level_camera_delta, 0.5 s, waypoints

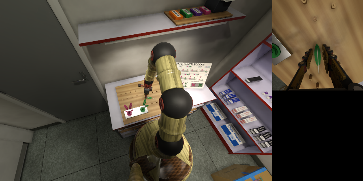R 110 982 535, 0 100 0, 23 0 97, 31. Camera 1036, 0 85 52, 100 0 0

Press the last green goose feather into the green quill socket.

R500508500500499500500
